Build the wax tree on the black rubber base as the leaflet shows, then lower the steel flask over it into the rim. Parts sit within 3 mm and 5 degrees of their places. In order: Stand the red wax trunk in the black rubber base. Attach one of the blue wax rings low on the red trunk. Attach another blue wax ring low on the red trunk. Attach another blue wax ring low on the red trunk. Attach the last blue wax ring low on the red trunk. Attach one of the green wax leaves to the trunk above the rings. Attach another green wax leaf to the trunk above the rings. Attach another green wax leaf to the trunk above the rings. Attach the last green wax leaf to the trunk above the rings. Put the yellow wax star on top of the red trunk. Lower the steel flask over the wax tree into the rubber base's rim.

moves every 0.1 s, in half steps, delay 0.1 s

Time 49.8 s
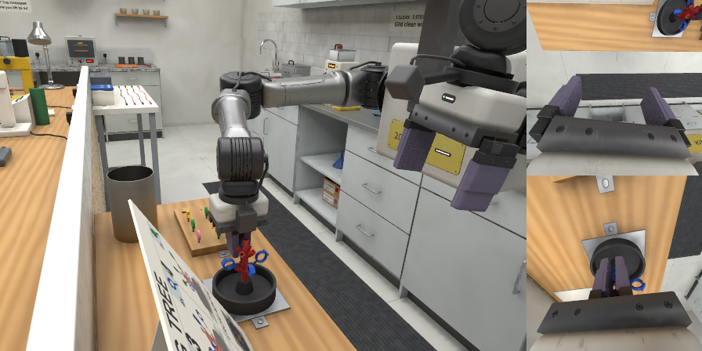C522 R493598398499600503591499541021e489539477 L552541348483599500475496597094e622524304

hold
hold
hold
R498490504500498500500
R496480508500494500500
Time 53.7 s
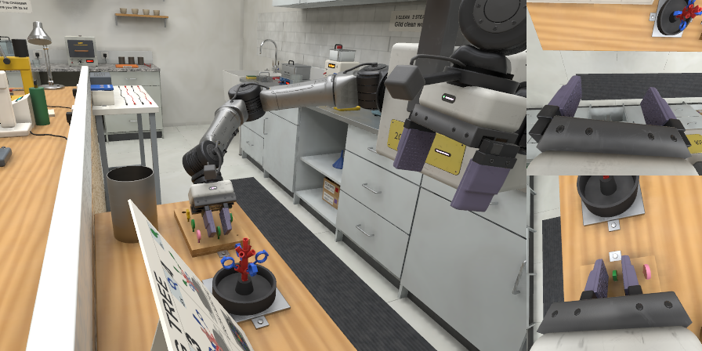C522 R482606426530568433409500459023e490553533 L552541348483599500475496597094e622524304

hold
hold
hold
hold
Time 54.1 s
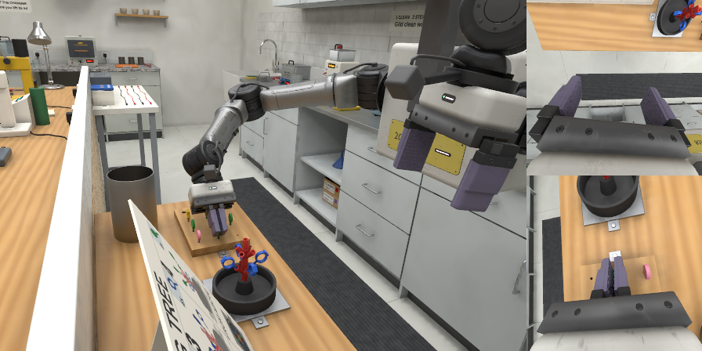C522 R482606426530568433409500459005e490553533 L552541348483599500475496597094e622524304

hold
R500494500500500500497
R500488500
R500478500
R499470496503502500506
R494458469512512506500
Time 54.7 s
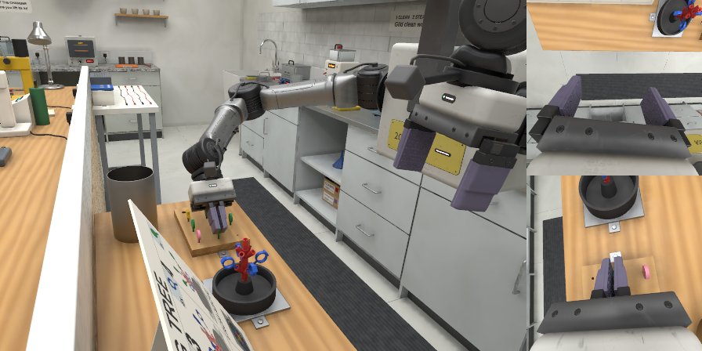C522 R482603426529568433409500460005e490550533 L552541348483599500475496597094e622524304

R487450436523524510500
R481452405533534509500
R481462393540542509500
R495466391545546508500
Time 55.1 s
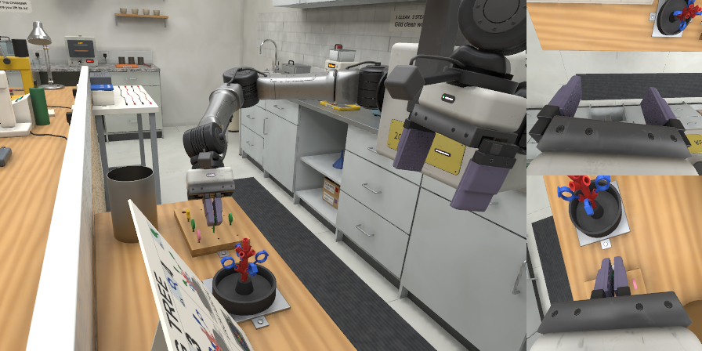C522 R479593412514581443403501477005e485534512 L552541349483599500475496597094e622524304

R511468394545546505500e510416333
R530468400544546501500e529426334
R546470404544544498500
R554478416542542495500
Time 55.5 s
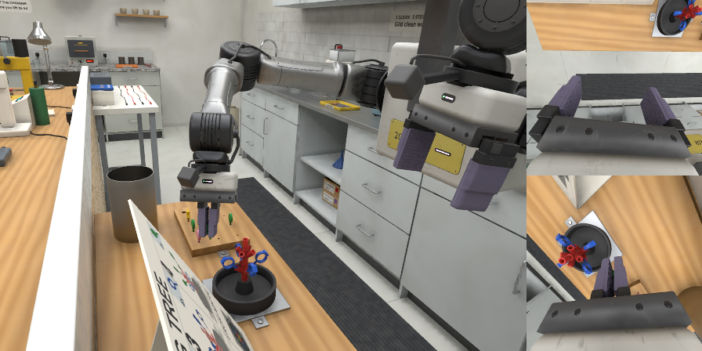C522 R483586388497597475401500514005e490519477 L552541348483599500475496597094e622524304

R554488429535538493500
R538502454525528493500
R523512477516516495500
R509512495509508498500
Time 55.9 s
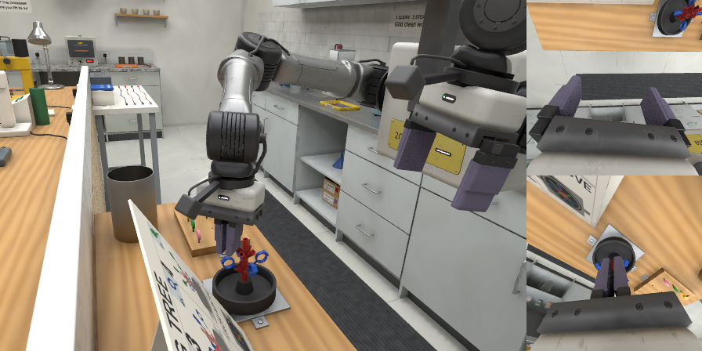C522 R492585377498600496406500535005e498519458 L552541348483599500475496597094e622524304

hold
R500502503
hold
R500502500
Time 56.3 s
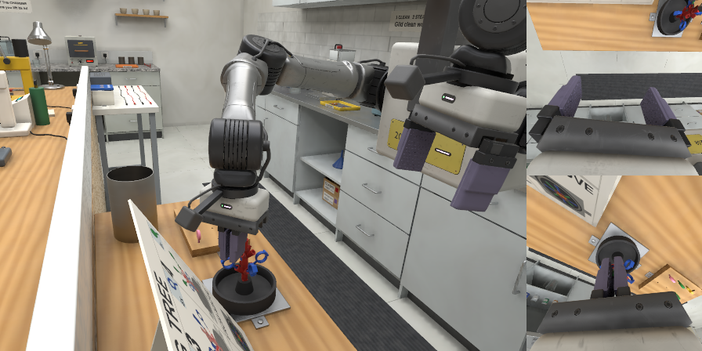C522 R492586377498600497407499536005e499519457 L552541348483599500475496597094e622524304

hold
hold
R501502502
R501504504
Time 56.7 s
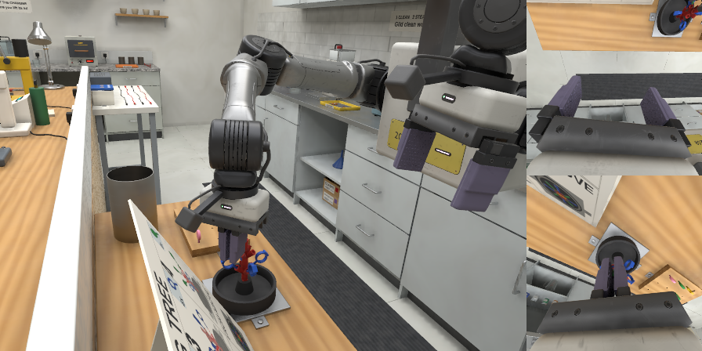C522 R493587377498600497407499536005e499519457 L552541348483599500475496597094e622524304

R502506506
R503508508
R503510508
R502510509499500498500
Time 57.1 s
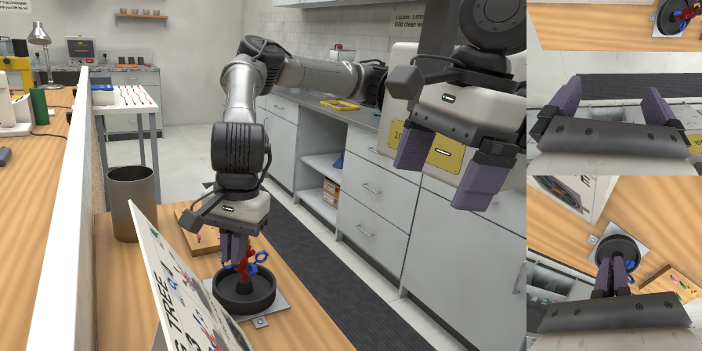C522 R493588378498600497407499536005e498519458 L552541348483599500475496597094e622524304

R503508508
R502506506
hold
R501500502500502500519
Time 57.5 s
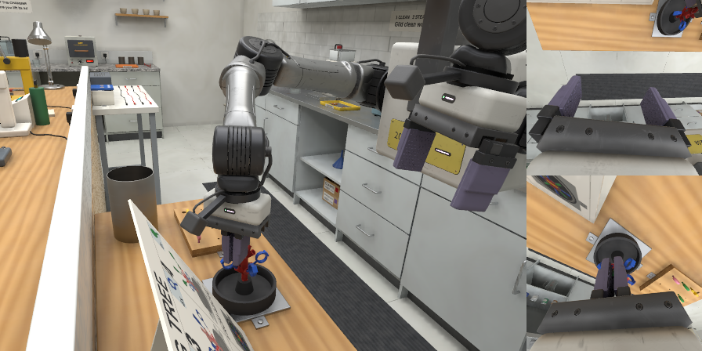C522 R493590380499600497407500536005e497520459 L552541348483599500475496597094e622524304

R501500502
hold
hold
hold
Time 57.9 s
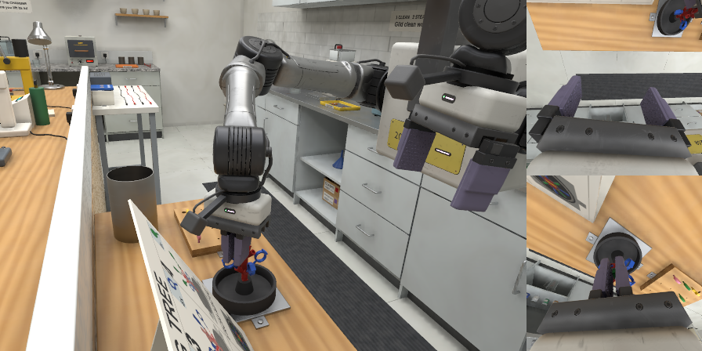C522 R494590380499600497407500537022e497520459 L552541348483599500475496597094e622524304

hold
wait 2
R499490496
R498478494500498500500
R493458495496494501500
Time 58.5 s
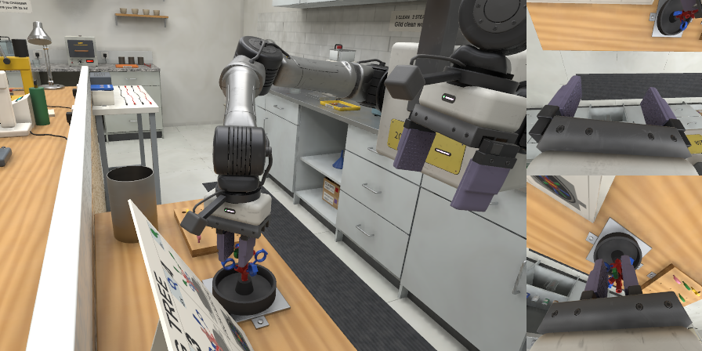C522 R493588379499600497407500537024e498519459 L552541349483599500475496597094e622524304

R490446500490490503500
R481450521482482507500
R474470544476474509500
R462500571471470505500
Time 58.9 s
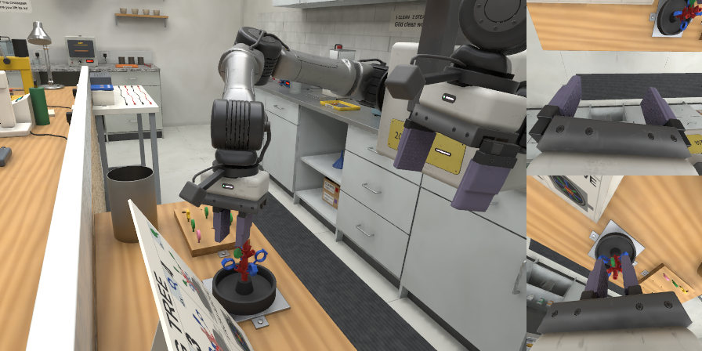C522 R490579381496599487404500527024e493514470 L552541348483599500475496597094e622524304

R456522586467466503500
R454534596464466503500e461540646
R455536597464466503500e473550646
R455536597466464499500e486564646
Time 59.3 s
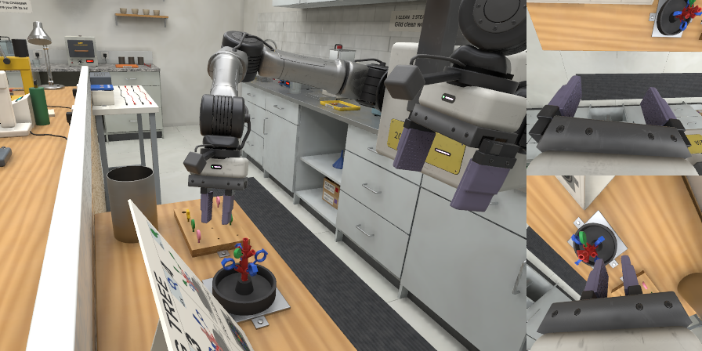C522 R480584402500591460400500500024e485521500 L552541348483599500475496597094e622524304

R456536596465464495500e498580639
R456536596464466493500e510586625
R458538595467466493500
R462544584469468494500
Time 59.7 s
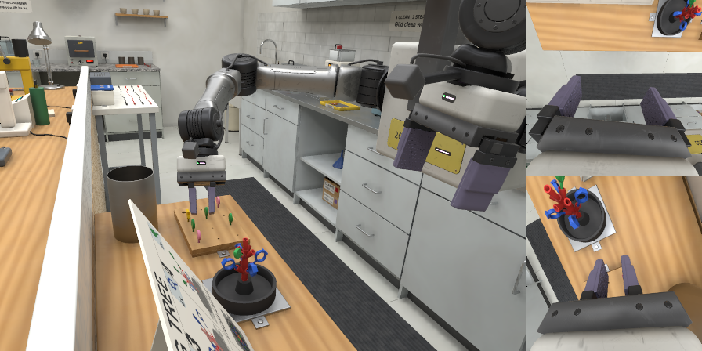C522 R472590420514580442403501478024e487538527 L552541348483599500475496597094e622524304

R470548568474472493500
R481552543482480494500
R492550522489488496500
R498542507
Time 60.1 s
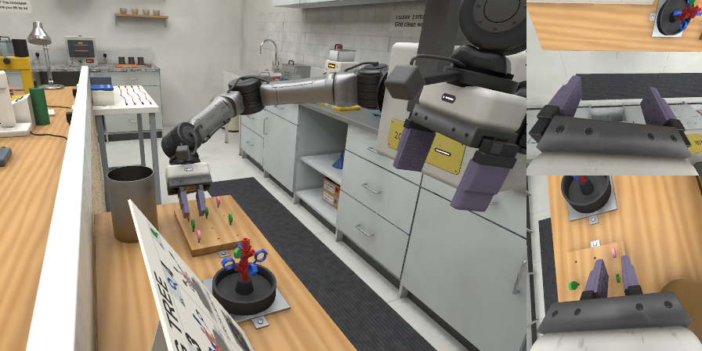C522 R467600433528569433408500461024e491552534 L552541349483599500475496597094e622524304

R500530500
R499514498500498500500
hold
R500500500500500500500
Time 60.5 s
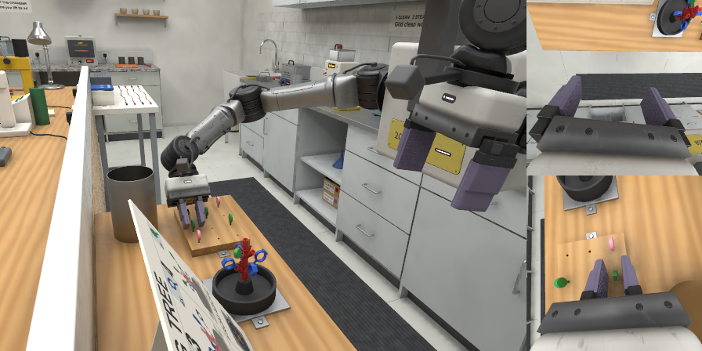C522 R466606433530567433409500459024e491554533 L552541348483599500475496597094e622524304

hold
hold
R500500500
R500500500500500500482
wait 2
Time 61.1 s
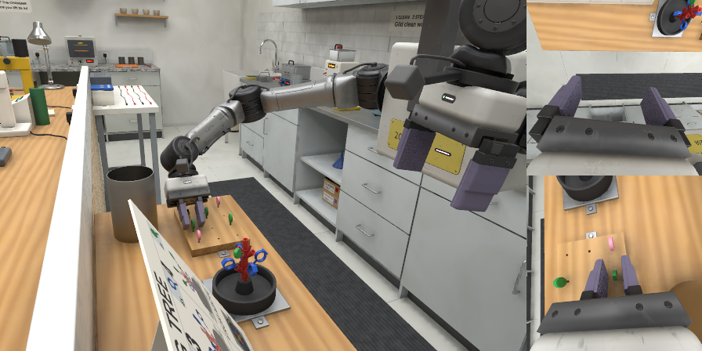C522 R466606433530567433409500459022e491554534 L552541348483599500475496597094e622524304

hold
hold
hold
hold
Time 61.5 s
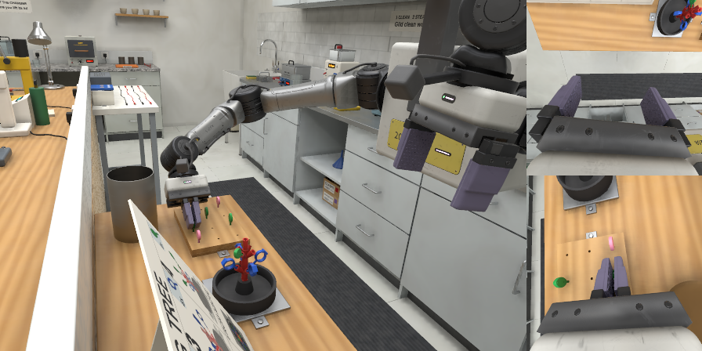C522 R466606433530567433409500459005e491554534 L552541348483599500475496597094e622524304

hold
R500494500500500500497
R500488500
R500480500
R503472498501498502506
R528460483509490505500
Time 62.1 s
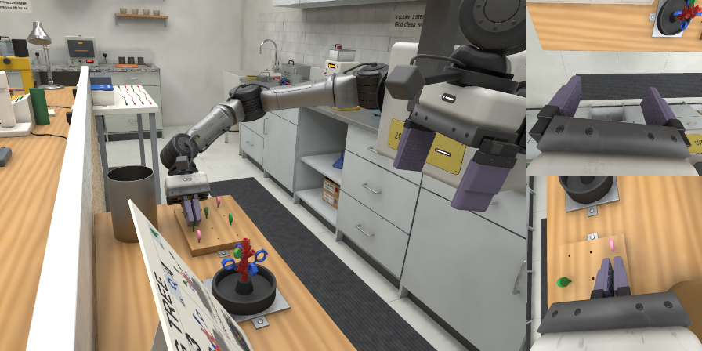C522 R467603433530568433409500459005e491552534 L552541348483599500475496597094e622524304

R557452465517480509500
R581456451524472514500e477442449
R595468442529466518500e476436427
R597474438529464520500
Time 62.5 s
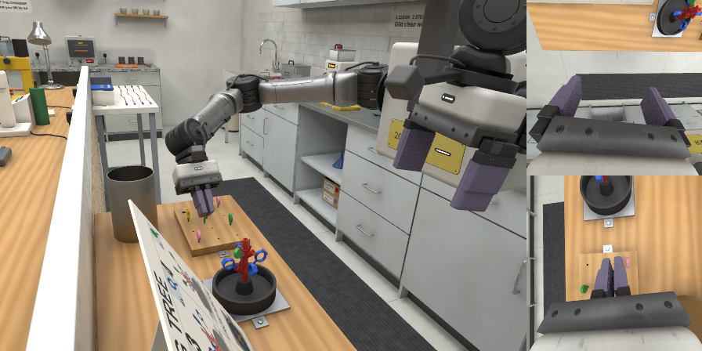C522 R479594426534578448416500446005e487541524 L552541348483599500475496597094e622524304

R593474434529464523500
R581474422527464524500
R568474412527464527500
R558474403524464530500e516442349
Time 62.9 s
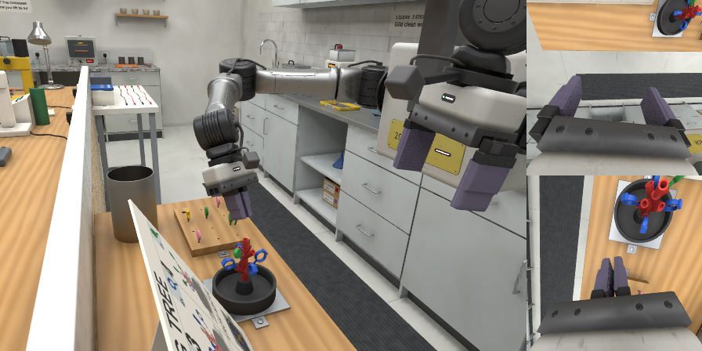C522 R498589411529592474433500425005e485530499 L552541349483599500475496597094e622524304

R550474399521464529500
R541482404518466529500
R534492417514470527500
R522504444509476521500
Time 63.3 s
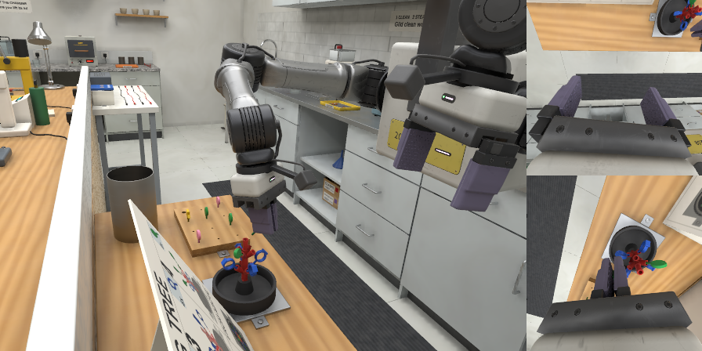C522 R508584388510599496457501410005e492521469 L552541348483599500475496597094e622524304

R509512470506484513500
R498512488
R498508497500498503500
hold
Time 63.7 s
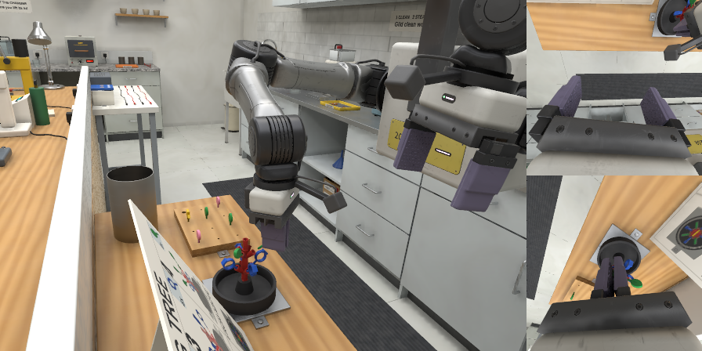C522 R509586384504600499464500407005e495521463 L552541349483599500475496597094e622524304

hold
hold
hold
R498500501
R496502501
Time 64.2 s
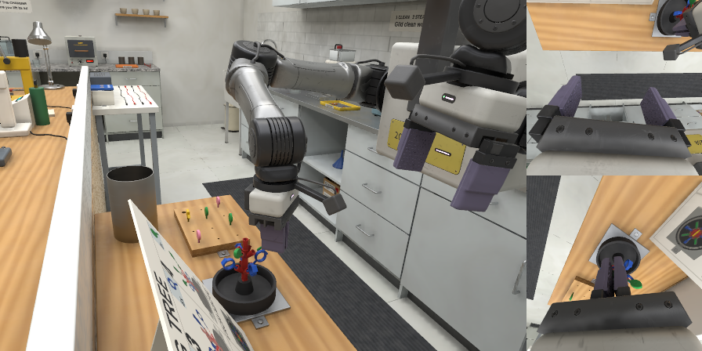C522 R509586384504600498464500407005e495521463 L552541348483599500475496597094e622524304

R492506503
R490510503
R490510503
R490508503
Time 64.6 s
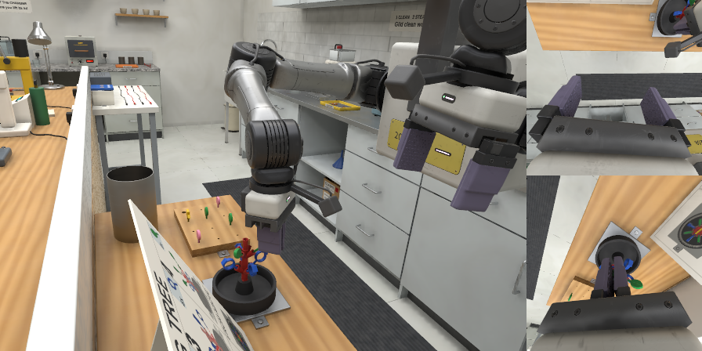C522 R507588385504600498464500407005e494523464 L552541348483599500475496597094e622524304

R492508503
R494506502
R497504502
R498502501500500500519
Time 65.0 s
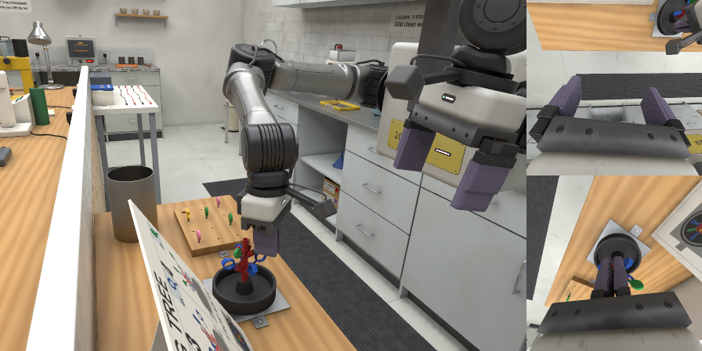C522 R506589385504600498464500407005e494523465 L552541348483599500475496597094e622524304

hold
hold
hold
hold
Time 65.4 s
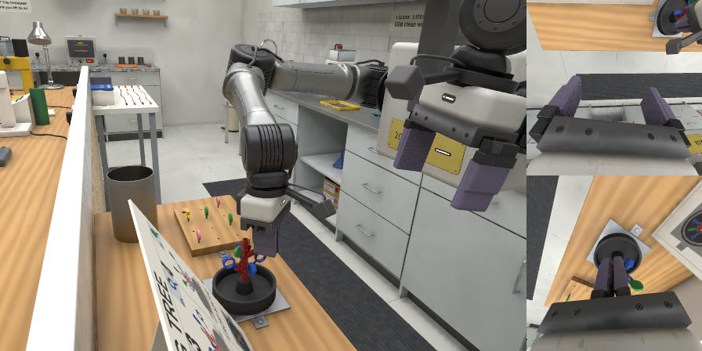C522 R506589385504600498464500407016e494524465 L552541348483599500475496597094e622524304

hold
hold
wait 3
R502490499
R506478498499502498500
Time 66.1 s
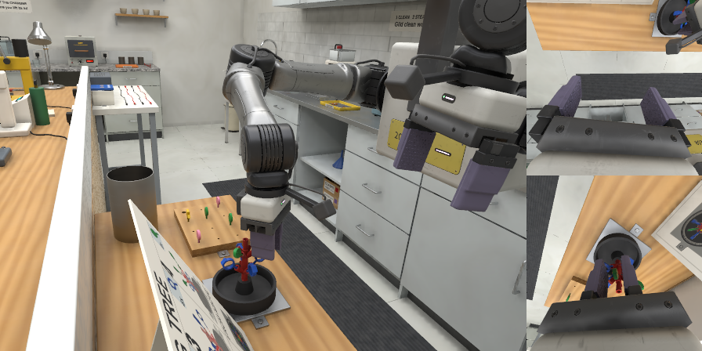C522 R506589385504600498464500407024e494523465 L552541348483599500475496597094e622524304

R508458501498506494500
R506446508495510491500
R497452528493518485500
R487470551491524479500
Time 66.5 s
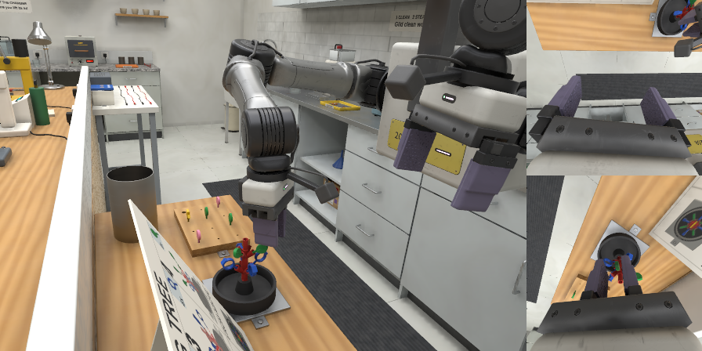C522 R507579387510599495457500410024e492519470 L552541348483599500475496597094e622524304

R476498576487530474500e463514608
R468522592483534472500e464528631
R466536601480536472500
R466536601479534473500
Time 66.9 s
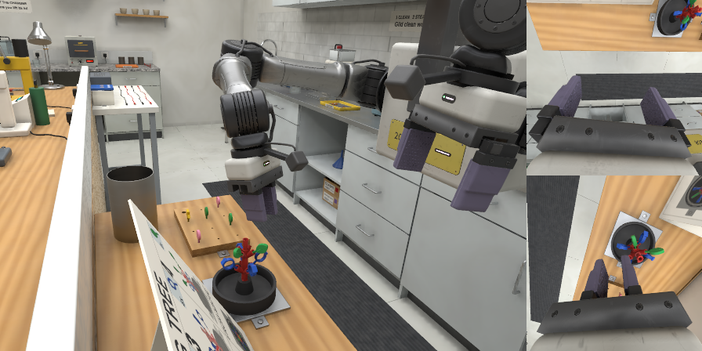C522 R502581403524595481439500421024e485525496 L552541348483599500475496597094e622524304

R463536601477534475500
R462536600476534476500
R462536600473534478500
R464536595472534481500e537548637
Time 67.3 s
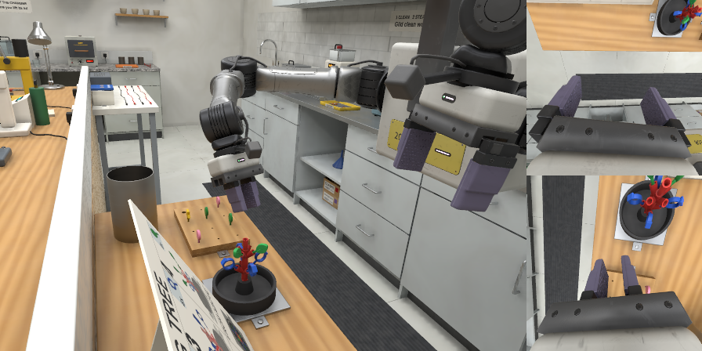C522 R494588424533585458421500439024e487537528 L552541348483599500475496597094e622524304

R468542585476530483500e540540611
R472548568480526488500
R481554543485518491500
R489552522491510495500
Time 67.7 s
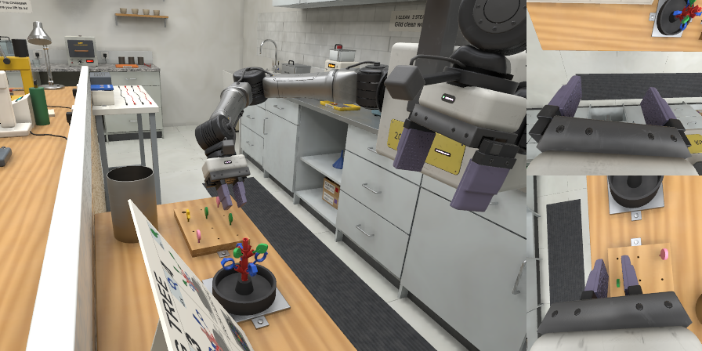C522 R488598441530572438410500457024e495546547 L552541349483599500475496597094e622524304

R495542507496504498500
R498528501498502501500
R500514500
R500506500
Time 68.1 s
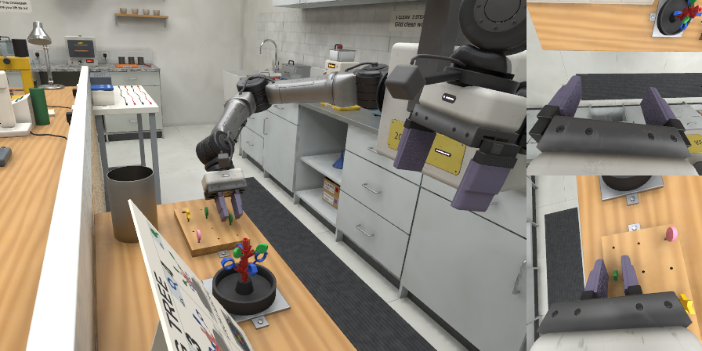C522 R487606443529570435408500460024e496549548 L552541348483599500475496597094e622524304

hold
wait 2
R500500500500500500482
hold
hold
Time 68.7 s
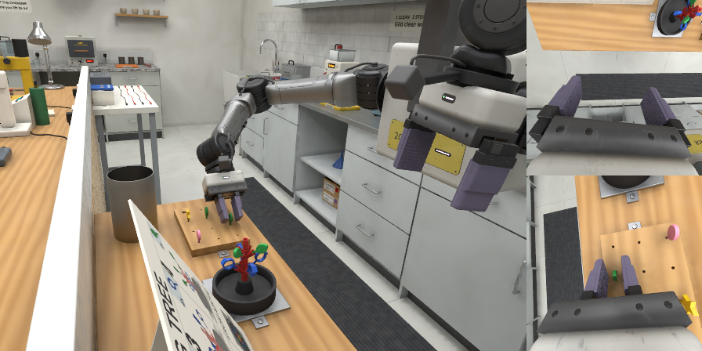C522 R487606442529570435408500460024e496549547 L552541348483599500475496597094e622524304

hold
hold
hold
hold
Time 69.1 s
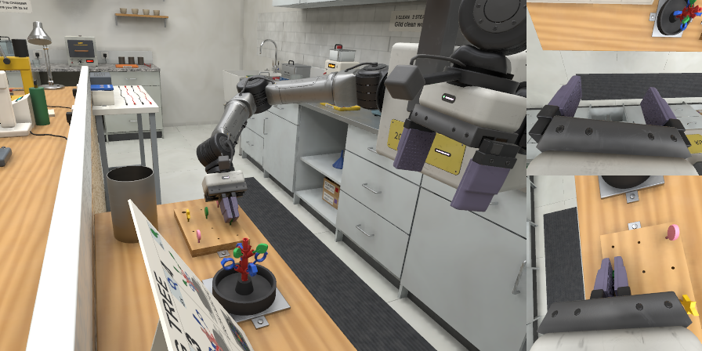C522 R487606442529570435408500460005e496549547 L552541348483599500475496597094e622524304

hold
R500500500500500500497
hold
hold
R500500500500500500506
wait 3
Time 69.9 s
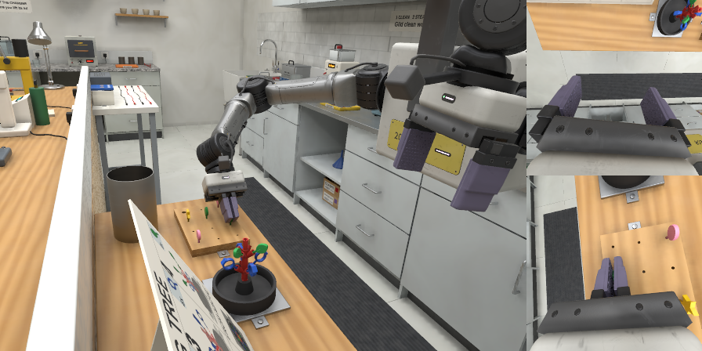C522 R487606442529570435408500460005e496549547 L552541348483599500475496597094e622524304

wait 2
R500494500
R500488500
R500478500
R500470497502504499500
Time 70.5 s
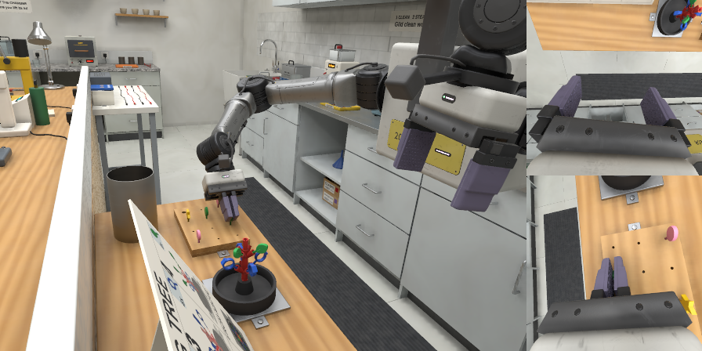C522 R487604442529570435408500460005e496548548 L552541348483599500475496597094e622524304

R496462482507522502500
R493458465514542504500e481436477
R492464458517550505500e475424459
R492478461517550502500e475446453
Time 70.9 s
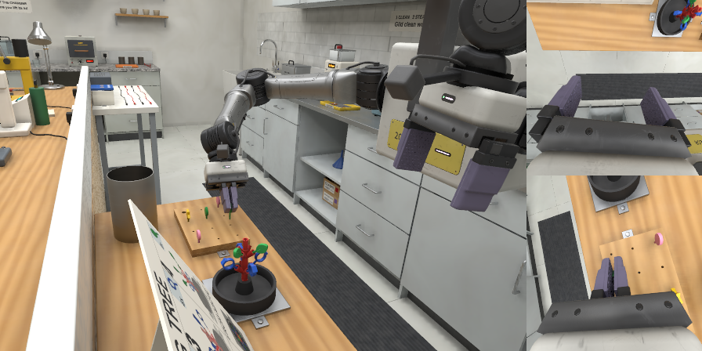C522 R486596437511576436401500483005e493537544 L552541348483599500475496597094e622524304

R494488461517552499500e481486454 Le497504500
R495488458519558498500e482522448
R491484451522570495500e478542431 Le503494500
R490482442525580493500e474528403
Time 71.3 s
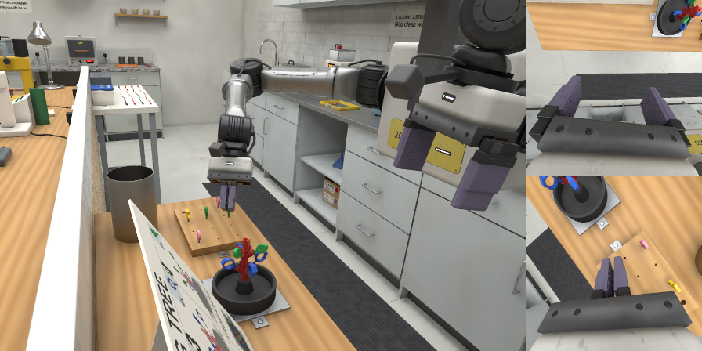C522 R485593429490583445402501518005e488539532 L552541349483599500475496597094e622524304

R490478436524588489500e474500375
R493478434525594483500e480482360
R498476433523598477500e491482357
R499476432520596474500e501480364
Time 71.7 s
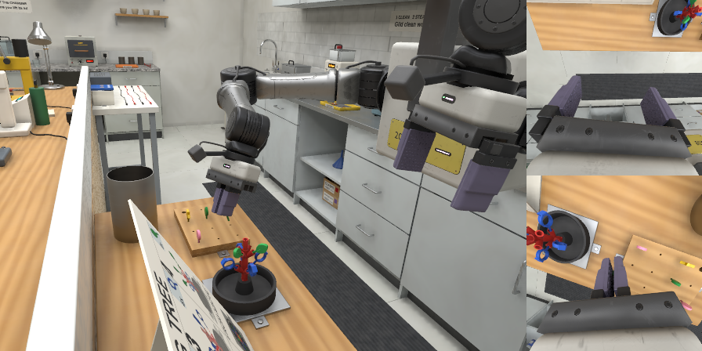C522 R483589416473593475433501574005e484538504 L552541349483599500475496597094e623523304

R502478432513594472500
R503478433509594470500
R506486437503590472500
R506498444500582474500
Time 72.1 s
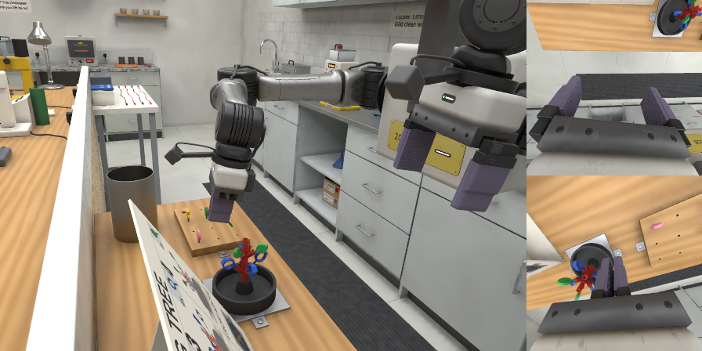C522 R483584401486599499497500600005e487537481 L552541348483599500475496597094e622524304

R507508461497560480500
R505514478496538488500
R504512492498520494500
R503508498
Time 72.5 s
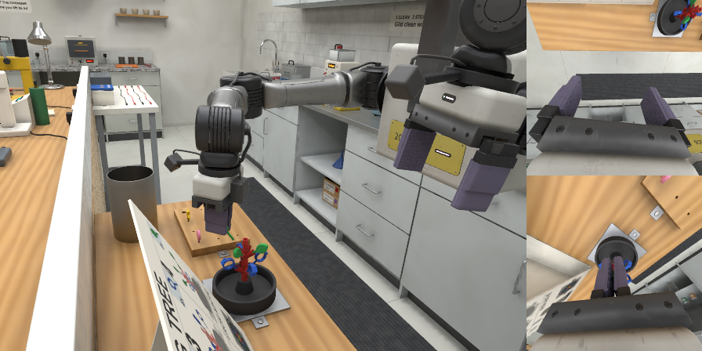C522 R485586394499600501536500593005e489540475 L552541349483599500475496597094e622524304

hold
hold
hold
R502500499
R503502498
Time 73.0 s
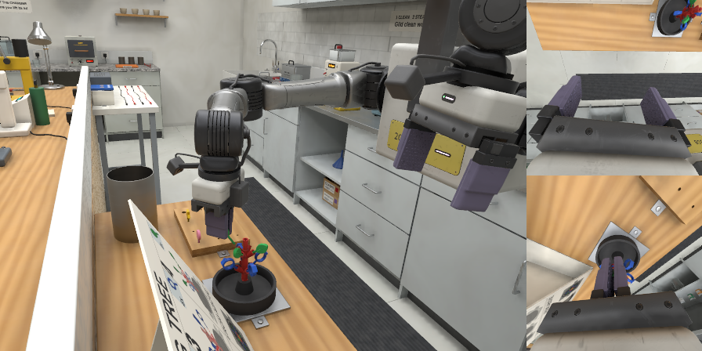C522 R485586393499600501537500593005e489540475 L552541348483599500475496597094e622524304

R506506498
R508510497
R509510495
R509510495
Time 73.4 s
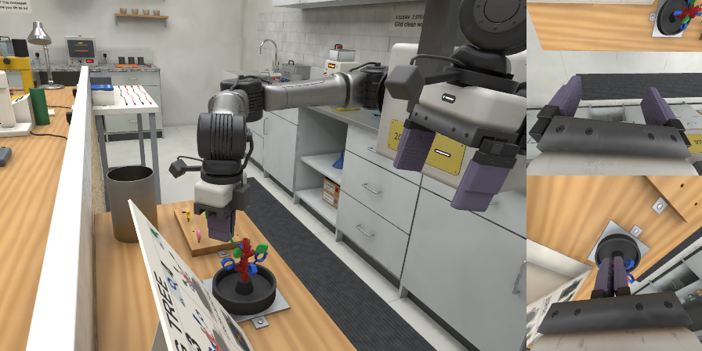C522 R487588393499600501537500593005e490541474 L552541348483599500475496597094e622524304

R509508498498500501500
R506506498
R503504500
R502502499500500500519
